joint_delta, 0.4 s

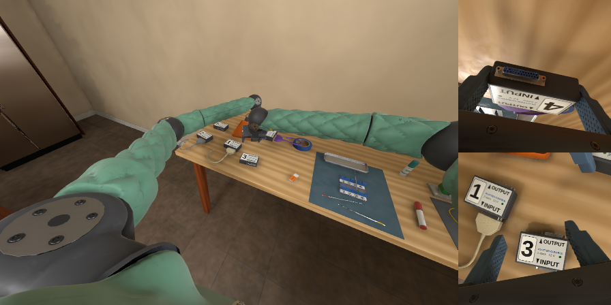R joints 93 3 -101 92 -115 63 -117, 766 314 134, 41 28 -87, 56 -83 0, 75. L joints 70 42 -68 71 102 -78 -64, 954 290 83, 1 -53 -85, 100 4 -1, 100. Torso joints 691. Camera 139 53 610, 64 41 -64, 54 -84 0

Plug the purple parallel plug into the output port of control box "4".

R500481498491490518540500 L499487486475434615704490
